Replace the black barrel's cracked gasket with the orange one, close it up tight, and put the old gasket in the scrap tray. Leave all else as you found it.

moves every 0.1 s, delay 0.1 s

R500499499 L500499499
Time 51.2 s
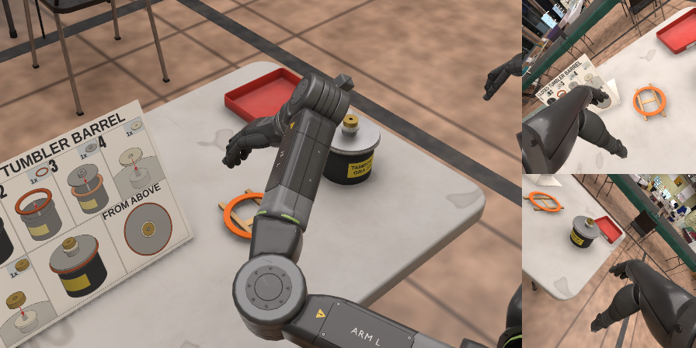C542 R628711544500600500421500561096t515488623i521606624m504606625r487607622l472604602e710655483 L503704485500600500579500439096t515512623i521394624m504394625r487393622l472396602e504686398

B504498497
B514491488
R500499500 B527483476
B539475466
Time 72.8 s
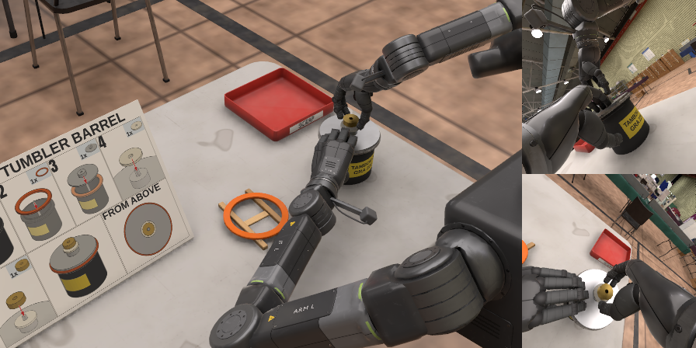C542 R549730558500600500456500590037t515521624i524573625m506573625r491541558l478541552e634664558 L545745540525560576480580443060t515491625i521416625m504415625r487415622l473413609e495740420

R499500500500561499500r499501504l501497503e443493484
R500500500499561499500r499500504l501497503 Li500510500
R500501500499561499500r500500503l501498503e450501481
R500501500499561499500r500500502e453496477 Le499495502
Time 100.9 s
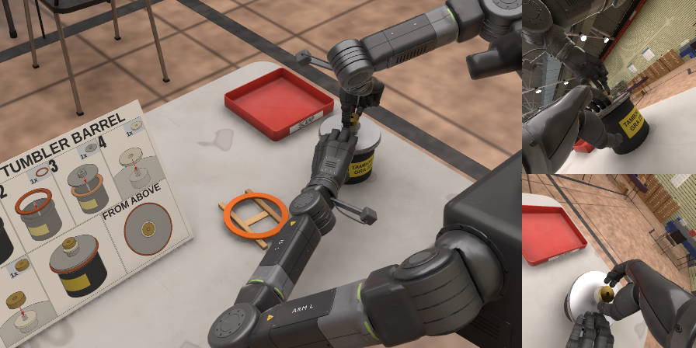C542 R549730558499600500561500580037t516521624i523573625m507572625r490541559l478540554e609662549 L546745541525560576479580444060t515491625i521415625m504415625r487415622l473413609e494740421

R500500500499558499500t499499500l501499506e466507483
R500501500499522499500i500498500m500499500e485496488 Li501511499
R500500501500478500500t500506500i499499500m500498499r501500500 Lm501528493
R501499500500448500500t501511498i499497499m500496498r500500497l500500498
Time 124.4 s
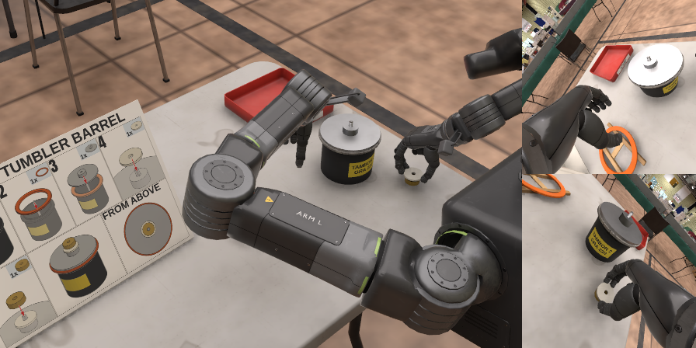C542 R584760547498600501422497563035t516521624i524572625m507571625r490543556l478542551e676688557 L517729529499600496520497402060t515491625i521416625m504415625r487415622l473413609e485676436

Rt500509499i499495499m500496499
R500499499t500503500i500499500m500499500
R500498499t500499500i500501500m500501500
Rt500499500i500501500m500501500
Rt500498500i500502500m500502500
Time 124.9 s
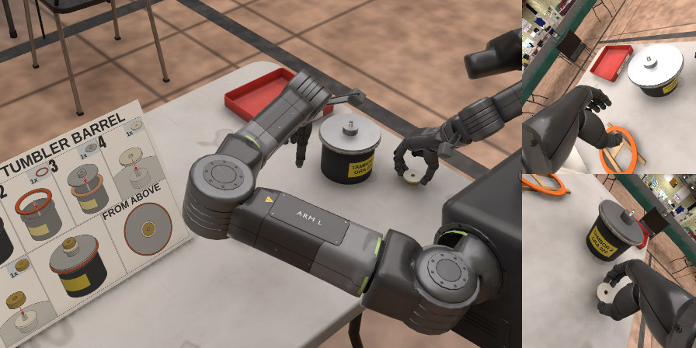C542 R584760547498600502422497563038t516519624i524573625m507572625r490543556l478542551e676688557 L517729529499600497520497402060t515491625i521416625m504415625r487415622l473413609e485676436

Rt500498500i500503500m500503500
Rt500495500i500506500m500507500r500499501l500499501
Rr500497503
Rr500498506l500498505
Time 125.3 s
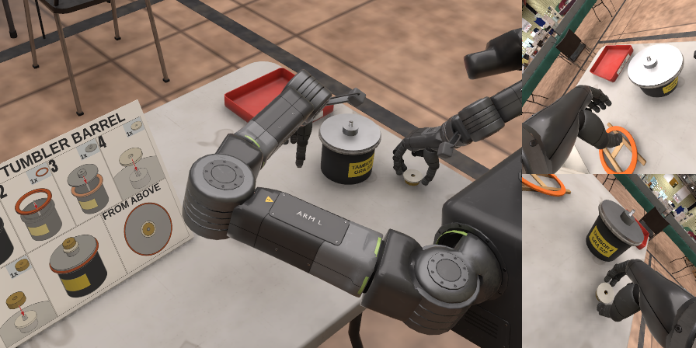C542 R584760547498600502422497563048t516515625i524578625m507578625r490541557l478541552e676688557 L517729529499600497520497402060t515491625i521416625m504415625r487415622l473413609e485676436

Rr500499504
R500495499r500500503
R500489498r500500502l501499503
R500478498t499500500r500500502
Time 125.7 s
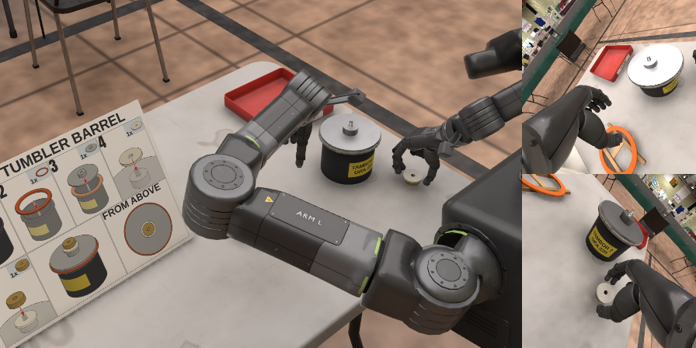C542 R584758547498600502422497563050t516514624i524579625m507579625r490540562l478539556e676687557 L517729529499600497520497402060t515491625i521416625m504415625r487415622l473413609e485676436

R500468499r500500502l501499502
R497460500r500500502l500500502e506482497
R493456501r500500502e499479498
R486454503r500500502e491476500 Le500500500
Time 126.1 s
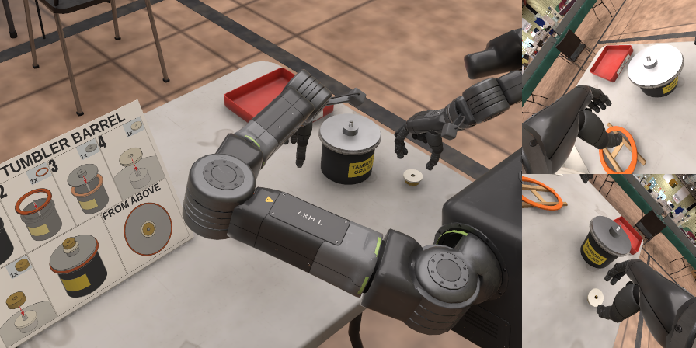C542 R583744547497600502422497563050t515514624i524579625m507579625r490540565l479538559e678681556 L517729529499600497520497402060t515491625i521416625m504415625r487415622l473413609e485676436

R479454505499500499500e482474502
R469459508
R461466511
R454477513500500499500
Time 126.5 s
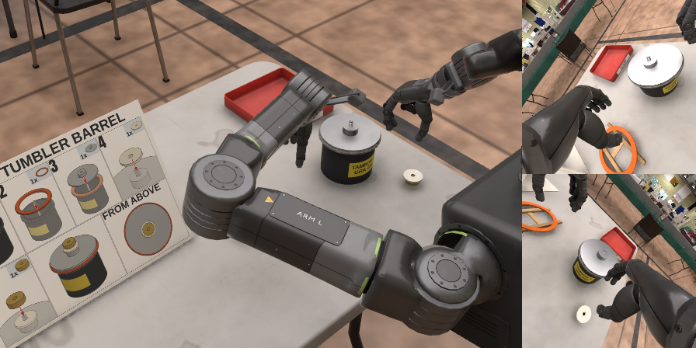C542 R572728550498600501422498563050t515514624i524579625m507579625r490540566l478539559e668672557 L517729529499600496520497402060t515491625i521416625m504415625r487415622l473413609e485676436

R450486515500500499500
R451494514500500499500e451489505
R458500512e459492502
R470503508500500500500e469497501
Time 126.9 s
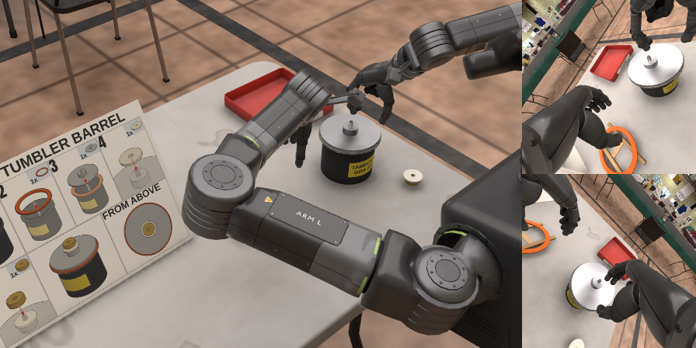C542 R553725556500600500422500563050t515514624i524579625m507579625r490540566l478539559e649666559 L517729529499600497520497402060t515491625i521416625m504415625r487415622l473413609e485676436

R483505505
R494504502
hold
hold
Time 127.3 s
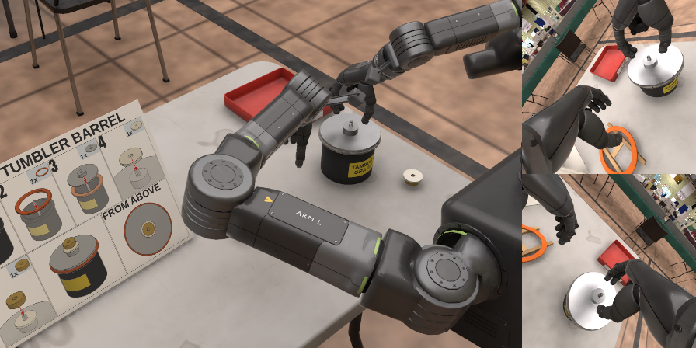C542 R549727558500600500422500562050t515514624i524579625m507579625r490540566l478539559e645667560 L517729529499600497520497402060t515491625i521416625m504415625r487415622l473413609e485676436

R501500499
R501505499
R501511499
R501517499
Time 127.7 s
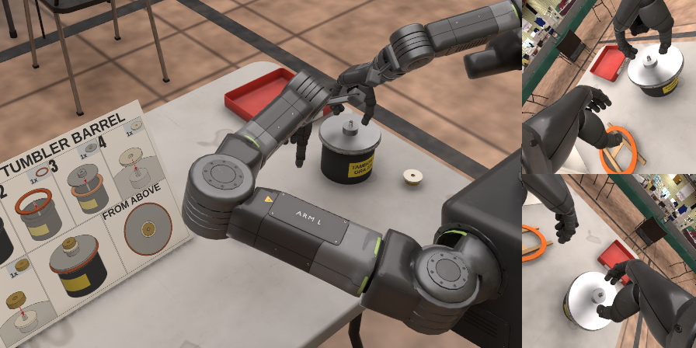C542 R549729558500600500422500563050t515514624i524579625m507579625r490540566l478539559e645668560 L517729529499600497520497402060t515491625i521416625m504415625r487415622l473413609e485676436

R501519500
R501515499
R501510499
R500504499501500501500
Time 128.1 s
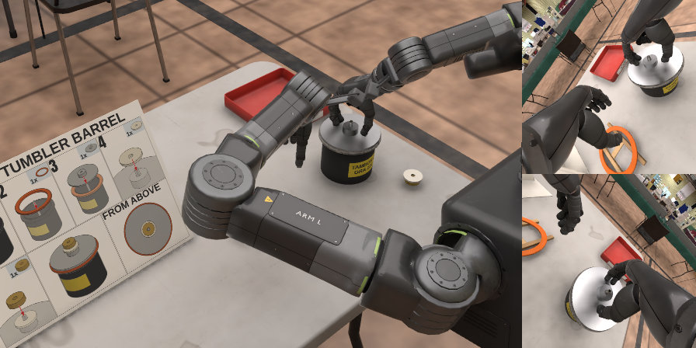C542 R549736558500600500422500563050t515514624i524579625m507579625r490540566l478539559e644671561 L517729529499600497520497402060t515491625i521416625m504415625r487415622l473413609e485676436

hold
hold
Rt501503500i499497500m500497500
Rt501509500i499491500m500491500
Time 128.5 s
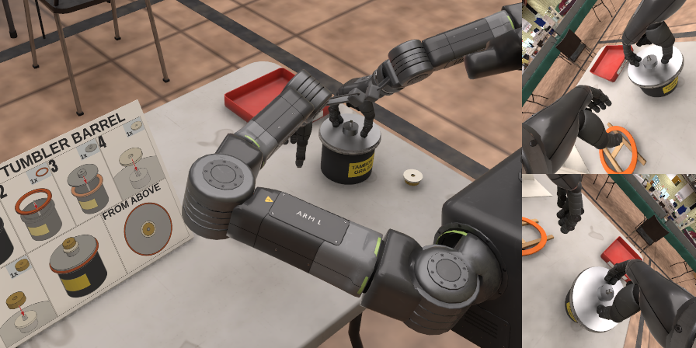C542 R549736558499600500422499563050t514514624i524579625m507579625r490540566l478539559e644672561 L517729529499600497520497402060t515491625i521416625m504415625r487415622l473413609e485676436

Rt501512500i500488500m500488500
Rt500512500i500488500m500488500
Rt500512500i500488500m500488500
Rt500512500i500500499m500499500
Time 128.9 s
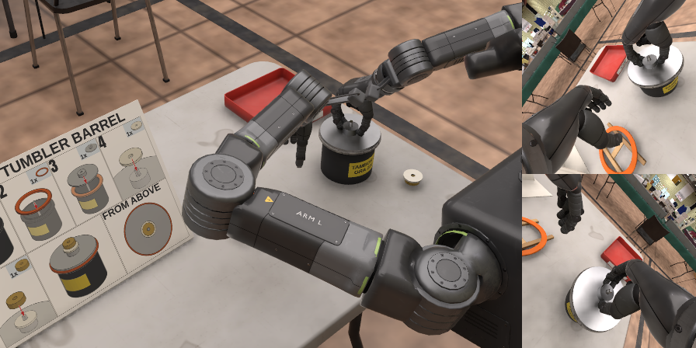C542 R549736558499600500422499563028t515523625i524567626m507566626r490540566l478539559e644672561 L517729529499600497520497402060t515491625i521416625m504415625r487415622l473413609e485676436

Rt500504499i499498499m500498499
Rt501511496i499495498m499496497r500500498l501501498
Rt502515495i499490498m499490496r500500497
Rt502516495l501501497
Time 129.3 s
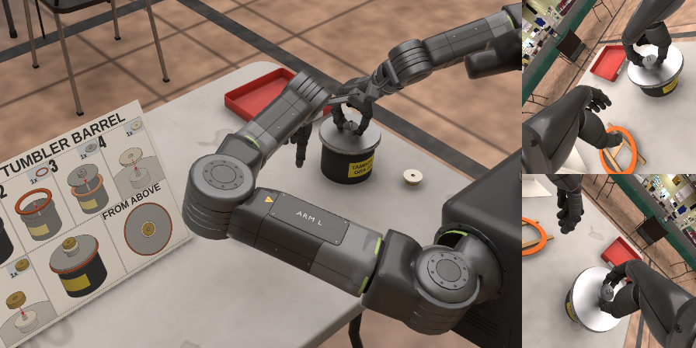C542 R549736558499600500422499562026t515525624i524566625m506566625r490540564l479539557e644672561 L517729529499600497520497402060t515491625i521416625m504415625r487415622l473413609e485676436

R501500499t502517496i498490498m500490497r500500497
Rr500500497l500500498
Rr500500497l500500498
Rr500500497l500500498
hold
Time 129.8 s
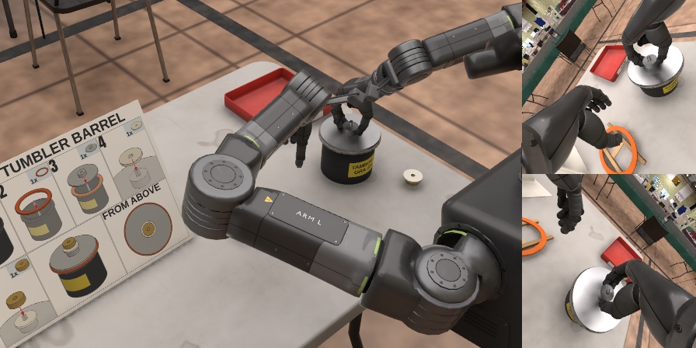C542 R549736558499600500422499562026t515525624i524566626m506566626r490540560l479540554e644672561 L517729529499600497520497402060t515491625i521416625m504415625r487415622l473413609e485676436

Rr500501497l500501498
R501499499
R501497499
R501493499r499501499l500501498
R501486499
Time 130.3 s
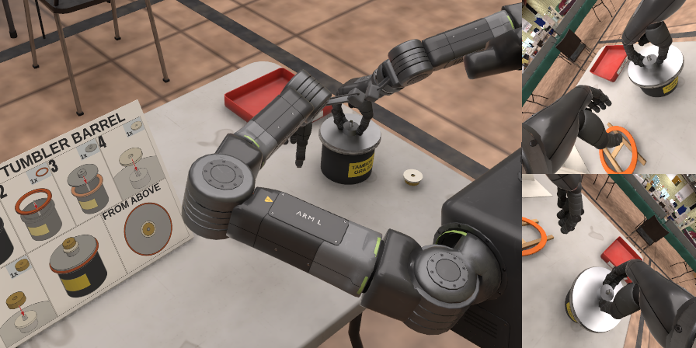C542 R549736558499600500422499562026t515525624i524566626m506565626r490541557l479541552e644671561 L517729529499600497520497402060t515491625i521416625m504415625r487415622l473413609e485676436

R501478499e502488496
R501472499t501518495i499490497r500501499
R504471498
R510474498 L501500500
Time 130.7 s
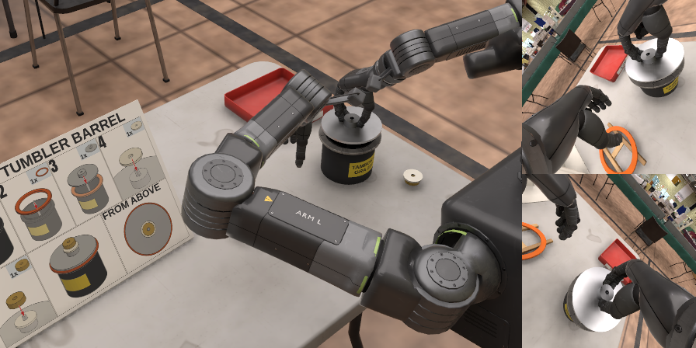C542 R549727558499600501422499563026t516525624i524566626m506565626r490542556l478542551e646667560 L517729529499600497520497402060t515491625i521416625m504415625r487415622l473413609e485675436

R521481498 L506499504
R534488497 L514499511
R545495496 L524498520
R552498496e551510493 L534499530e520496540
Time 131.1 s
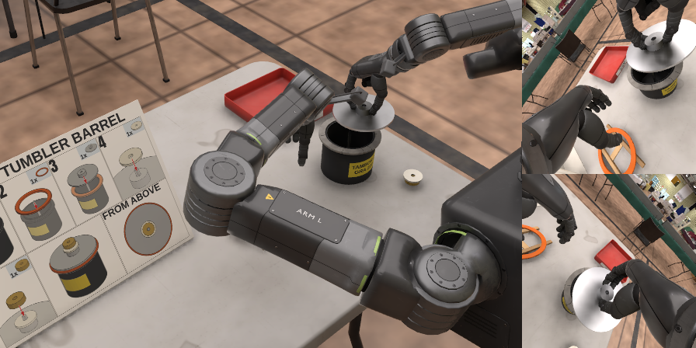C542 R559721557499600501422499563026t515525624i524566626m506565626r490542556l478542551e659667558 L520729532500600497520497402060t515491625i521416625m504415625r487415622l473413609e488675442

R554500496e554514489 L541499536e527495546
R555501495e555518485 L544499538
R553501495500500499500 L542498537500500500500
R550501495 L540499535
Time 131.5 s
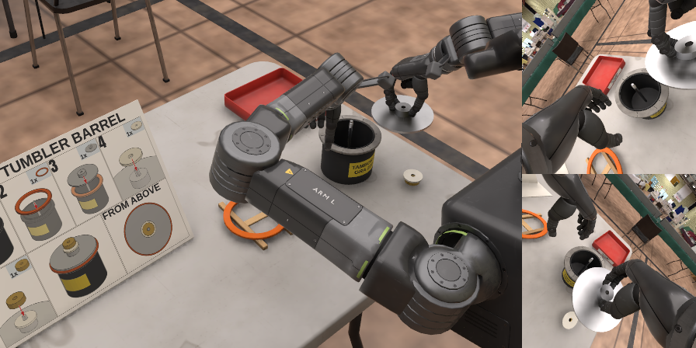C542 R580722556499600501422499563026t515525624i524566626m506565626r490542556l478542551e681675553 L537729547499600496520496402060t515491625i521416625m504415625r487415622l473413609e499674460

R541501495 L534499529
R529500496 L525499521
R517499497 L514498512
L505499504
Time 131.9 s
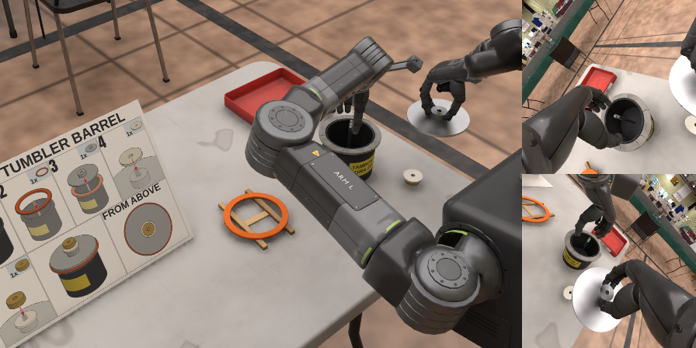C542 R596723554499600501422499563026t515525624i524566626m506565626r490542556l478542551e694683546 L549729558499600496520496402060t515491625i521416625m504415625r487415622l473413609e509675470

hold
hold
Rt500517495r500501500
hold
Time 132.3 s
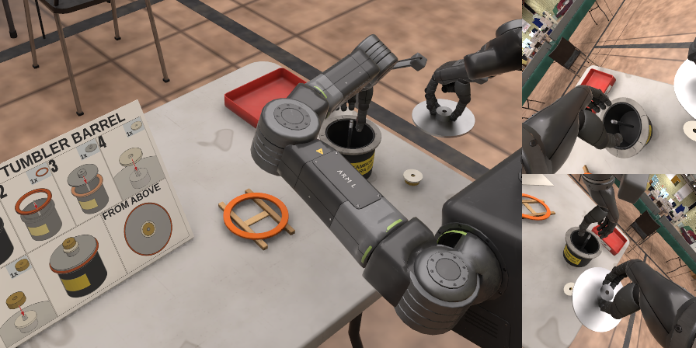C542 R596723554500600501422499563026t515525624i524566626m506565626r490542556l478542551e694683546 L550729558500600496520496402060t515491625i521416625m504415625r487415622l473413609e510676470

Lt500506500i500492499m500497500
Lt499520498i500477495m500485498r500492499l500496499
Lt499534491i500465488m500472493r500476495l499487496
Lt498536485i500467486m500465488r500463488l499478490
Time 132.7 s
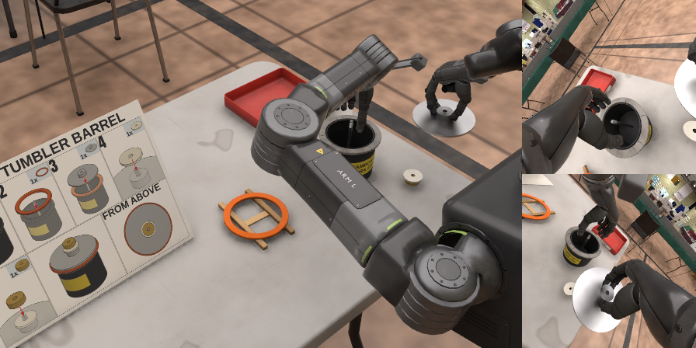C542 R596723554500600500422499563026t514525624i524565626m506565626r490543556l478542551e694683546 L550729558499600496520496402084t514503624i521401623m504406624r487410621l472411608e509676470

Lt499526485i500477487m500470486r500464484l498473483
Lt501514489i500488492m500482490l498475479
Rt502518495 Lm500491494r500490493
Lt502502497
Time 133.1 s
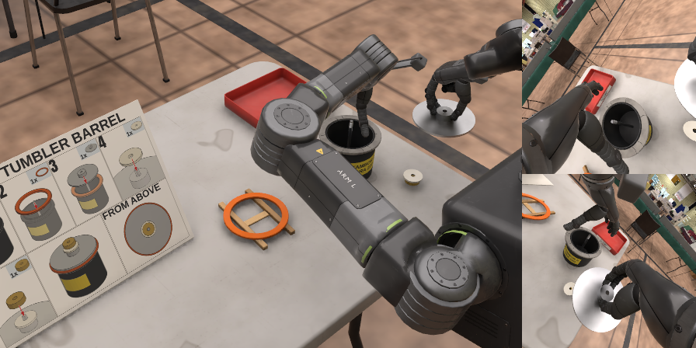C542 R596723554500600500422500563026t514525624i524565626m506565626r490543556l478542551e694683546 L550729558499600496520496402096t514535608i521371608m504372610r487371606l470379589e509676470

hold
L500504498501500500500e500500500
L501510498502500500500e499503500
L501518497503501500500e497507499
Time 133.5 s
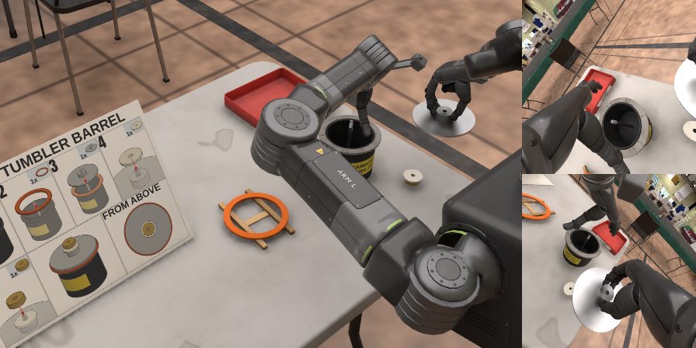C542 R596723554500600500422500563026t514525624i524565626m506565626r490543556l478542551e694683546 L550730558499600497520497402096t515536606i521370607m504370608r487369605l469375584e509676470

L501524497504501500500
L501524497
L501521497502500500500
Rt503518495 L500514498502500500500
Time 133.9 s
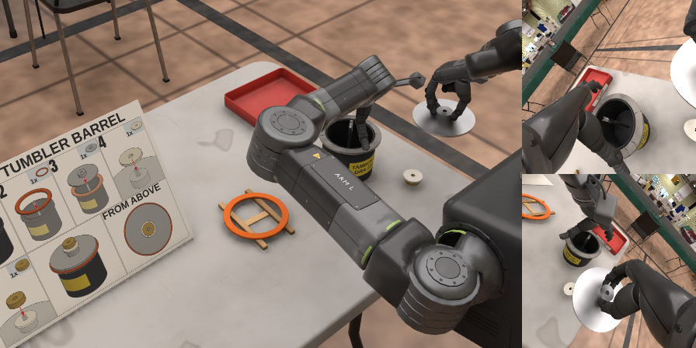C542 R596723554500600501422499563026t514525624i524565626m506565626r490543556l478542551e694683546 L550739558499600501519501402096t515536606i521370607m504370608r487369605l469375584e508681470

L500509499
hold
hold
hold
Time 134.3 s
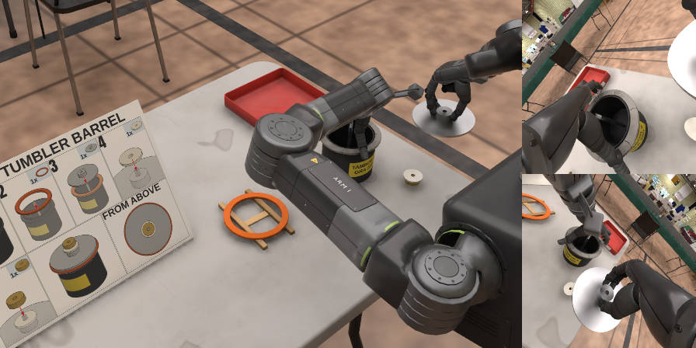C542 R596723554500600501422499563026t515525624i524565626m506565626r490543556l478542551e694683546 L550743558499600502519502402096t515536606i521370607m504370608r487369605l469375584e507682470

Lt500495505i500506505m500506505r500506505l501504505
Lt500489509i500512509m500511509r500511509l502509509
Lt500488509i500513510m500512510r500512510l502510510
Lt500494506i500512509m500512509r500512509l501510509
Lt500502498i500501500m500500499r500505503l501503503
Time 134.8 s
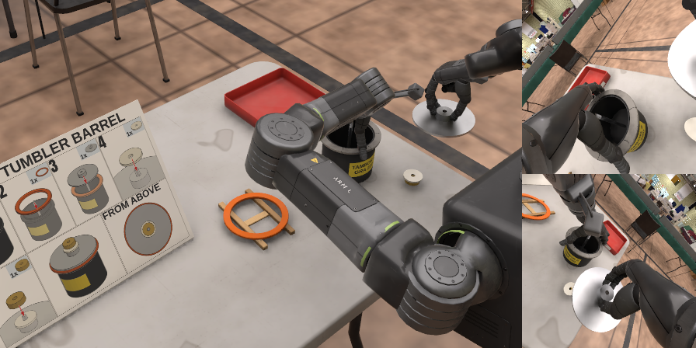C542 R596723554500600501422499563026t515525624i524565626m506565626r490543556l478542551e694683546 L550743558499600502519502402096t515530612i521379615m504379617r487380614l471385593e507682470

L500501498t500499499i500502500m500500498
Lt500495501r500499499
Lt500493504m500501500
Li499502501m500502501l500501501
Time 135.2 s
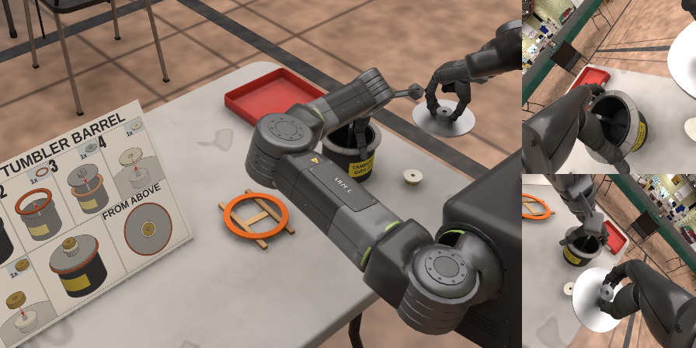C542 R596723554500600500422500563026t515525624i524565626m506565626r490543556l478542551e694683546 L550743558499600502519502402096t515531611i521380615m504379616r487383615l472386595e507682470

Lt499496502
Lt499496502i499506503m500505503r501501500l500503503
Li500508504m501507503r501503501
Lt498498501
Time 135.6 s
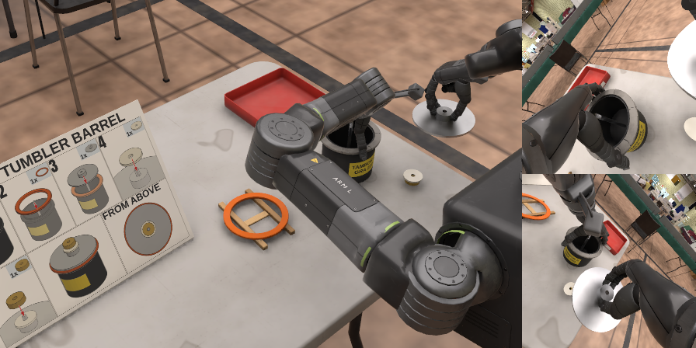C542 R596723554500600501422499563026t515525624i524565626m506565626r490543556l478542551e694683546 L550743558499600502519502402096t516526615i521379614m504378616r487381614l472388597e507682470

L500499499t498497502i499509505
L500497498
L500493498
L500485499
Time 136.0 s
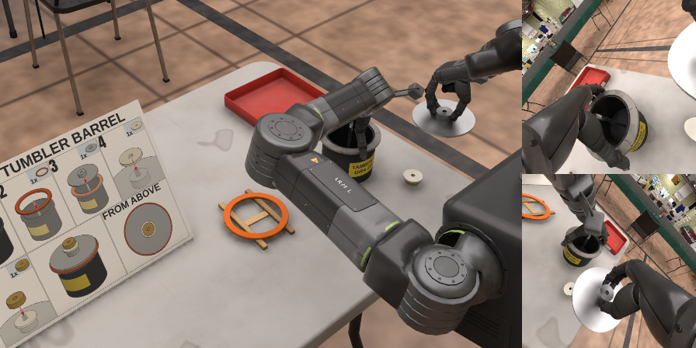C542 R596723554500600500422500563026t515525624i524565626m506565626r490543556l478542551e694683546 L550742558499600502519502402096t516526615i521380616m504379617r487382615l472391599e507682470

Rt501517496i498490497 L500476498
L498470495
L494470490e495482491
L486476481e487483483
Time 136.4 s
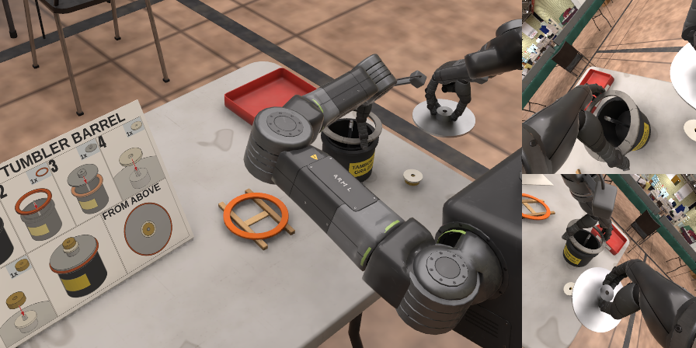C542 R596723554500600500422499563026t515524624i524565625m506565626r490543556l478542551e694683546 L550732556499600502519502402096t516526615i521380616m504379617r487382615l472391599e506677468

L478485471t497497501i499508503m500507502r501503501
L471494461
L468499456
L466502454e470500456
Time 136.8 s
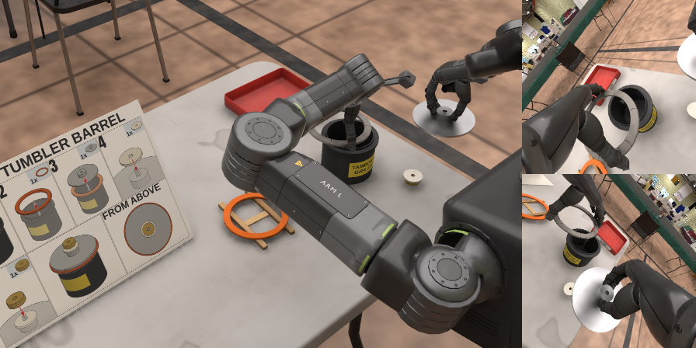C542 R596723554500600500422499563026t515524624i524565625m506565626r490543556l478542551e694683546 L539729543499600503519503402096t515526615i521380616m504379617r487382615l472391599e495674454

L466504454t498499500e473501454
L466505454e476502452
L467506454
L467506455
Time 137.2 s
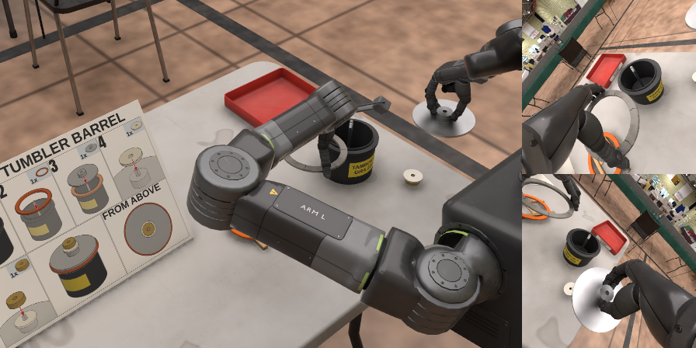C542 R596723554500600500422499563026t515524624i524565625m506565626r490543556l478542551e694683546 L525731525499600503519503402096t516526615i521380616m504380617r487382615l472391599e485675434

L466507455
L467507455
L467507454e493509443
L467506454e497509441
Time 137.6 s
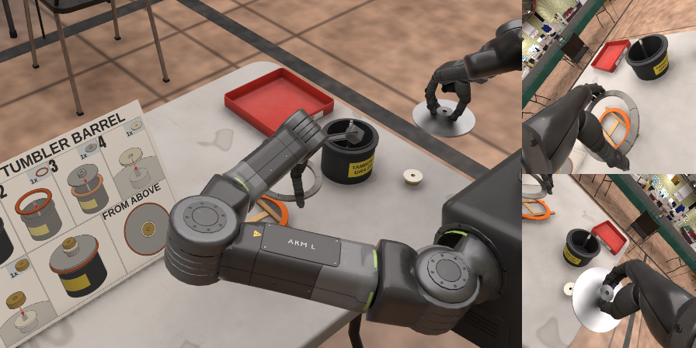C542 R596723554500600500422499563026t515524624i524565625m506565626r490543556l478542551e694684546 L512734507499600502519503402096t516526615i521380616m504380617r487382615l472391599e479680412

L466506455e501510441
L466507455e506511444
L467507456
L467508456r502504502
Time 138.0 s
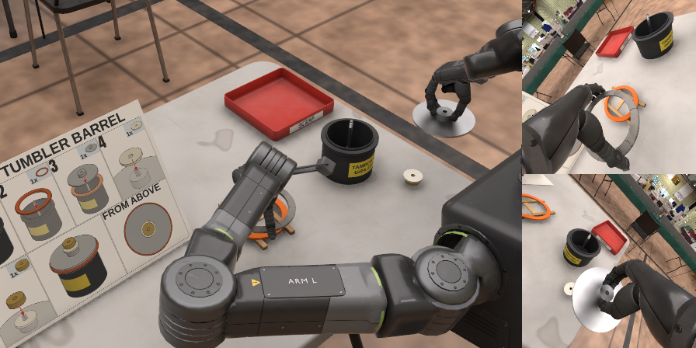C542 R596723554500600501422499563026t515524624i524565625m506565626r490543556l478542551e694683546 L498737490499600503519503402096t516526615i521380616m504380617r487382615l472391599e481684388

L470512458
L475519467
L482528476i499507503r501504502
L491538487m501508502
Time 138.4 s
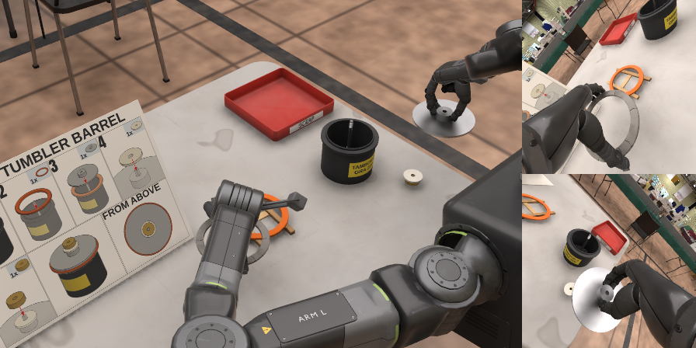C542 R596723554500600501422499563026t515524624i524565625m506565626r490543556l478542551e694683546 L488745476500600502519502402096t516526615i521380616m504380617r488382615l472391599e486690373

L497543494
L500536499r501505502
L501524500
L500511500
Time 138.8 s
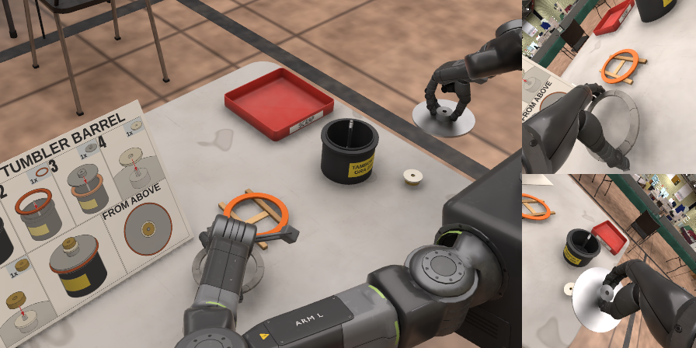C542 R596723554500600501422500563026t515524624i524565625m506565626r490543556l478542551e694683546 L487759475500600502519502402096t516527615i521380616m504380617r488383616l472391599e486693373

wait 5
L501498500
hold
hold
hold
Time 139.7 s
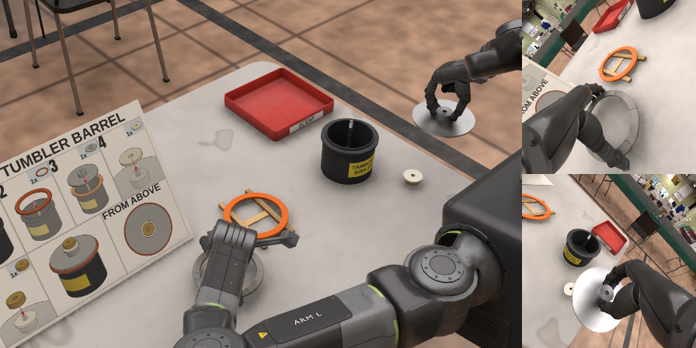C542 R596723554500600501422500563026t515524624i524565625m506565626r490543556l478542551e694683546 L487760475500600502519502402096t516527615i521380616m504380617r488383616l472391599e486693374

L501502499
L501505499500500499500
L501509499
L501509499
L501508499
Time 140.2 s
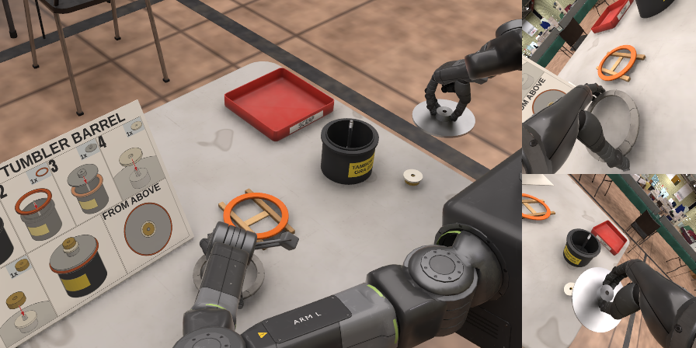C542 R596723554500600501422500563026t515524624i524565625m506565626r490543556l478542551e694683546 L487763475501600502519502402096t516527615i521380616m504380617r488383616l472391599e486694374

L500504499
L500501500
Li499505503m500506503r501504502
Lt499500500i500502501m500502501r500501501
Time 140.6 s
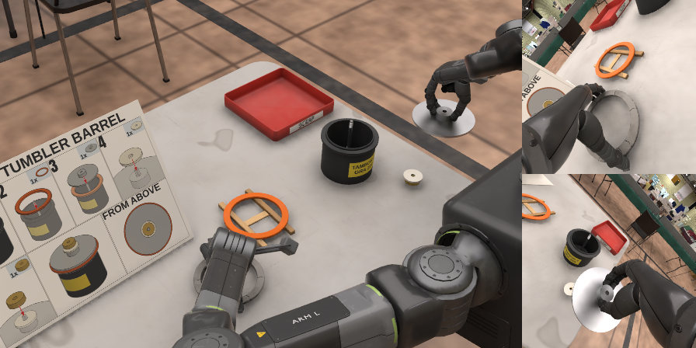C542 R596723554500600501422500563026t515524624i524565625m506565626r490543556l478542551e694683546 L487765475501600502519502402096t516527615i521380616m504380617r488383616l472391599e485694375

L501498499t500501500i500500499m500500499r500499500
Lt500502499i500499499m500499499r500499499
Rt500518495 L500498499t500502498i500498498m500498498r500498498l500498498
Lt499503498i500498498m500498498r500498497l500497497
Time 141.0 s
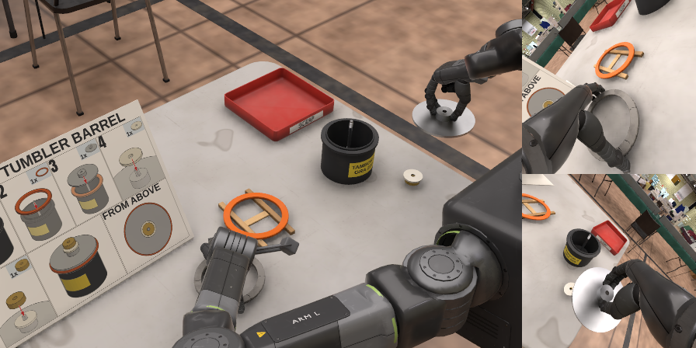C542 R596723554500600501422500563026t515524624i524565625m506565626r490543556l478542551e694683546 L487765475500600502519502402096t516529614i522378614m504378616r487381615l473391599e485694375

Lt500505495i500495495m500495495r500492494l501495496
Lt500504496i500495496m500495495r500492493l499491492
Lr500493494l498488489
L501496500t499503496i499496496m500495496r500494495l497488488e499495502
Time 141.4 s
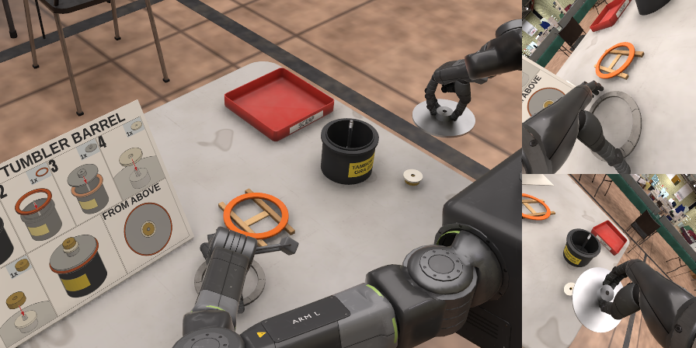C542 R596723554500600501422500563026t514524624i524565625m506565626r490543556l478542551e694683546 L487765475500600502519502402096t516534609i522373610m504373611r487373608l472384593e486694375

L501490499t499503497i499497497r500496497
L501481501500499500500m500498498
L502473504l499498497
L505473514500496500500
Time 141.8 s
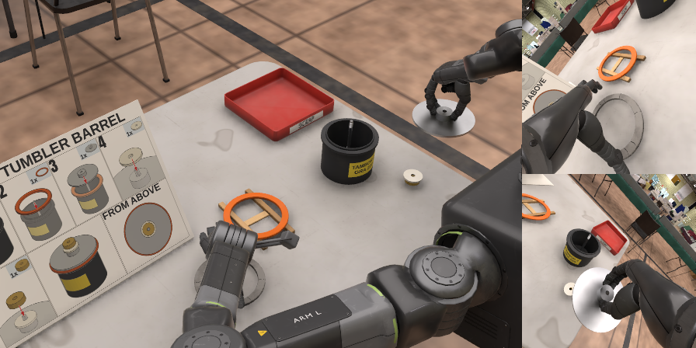C542 R596723554500600501422499563026t514524624i524565625m506565626r490543556l478542551e694683546 L488758475501600502520502402096t515536606i521370607m504370608r487369605l470376585e486692374

Rt502518496 L508479526500493500500
L513488540500490500500
L515494550499488500500
L517499555499486500500
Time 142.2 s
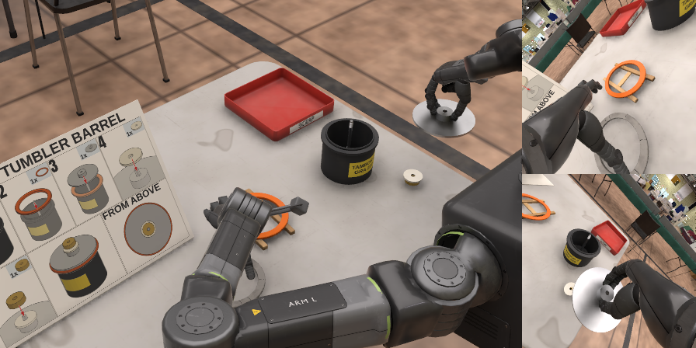C542 R596723554500600501422499563026t514524624i524565625m506565626r490543556l478542551e694683546 L492753490500600501532501405096t515537606i521370607m504370608r487369605l470377586e480690390

L517499557500486501500e492497573
L516501553501487501500e498498568
L514503545501488501500
L511507533500491501500
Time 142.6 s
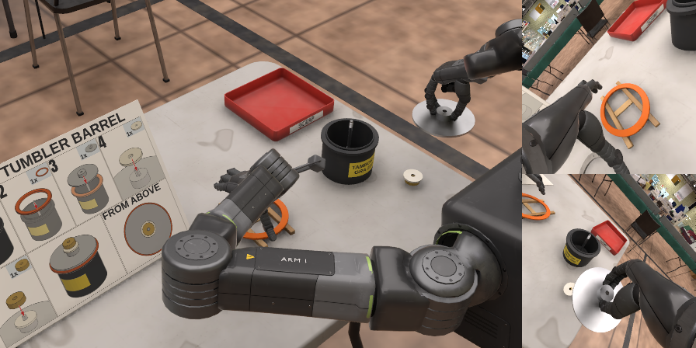C542 R596723554500600501422500563026t514524625i524565625m506565626r490543556l478542551e694683546 L498754511500600501549501413096t515537606i521370607m504370608r487369605l470377586e479690417

L507507520500495501500
L502506508
L500502501501499500500
hold
